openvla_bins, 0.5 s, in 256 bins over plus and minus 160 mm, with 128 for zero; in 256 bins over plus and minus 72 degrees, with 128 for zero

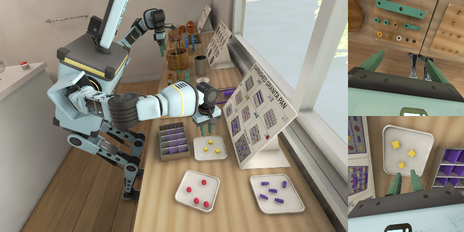R 148 73 843, 12 78 62, -92 32 -22, 25. L -68 -426 1235, 14 78 61, -4 62 -79, 110. Base. Camera 659, -13 -79 -60

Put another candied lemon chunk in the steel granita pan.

139 135 128 128 126 127 59 128 128 128 128 128 128 255 128 128 128
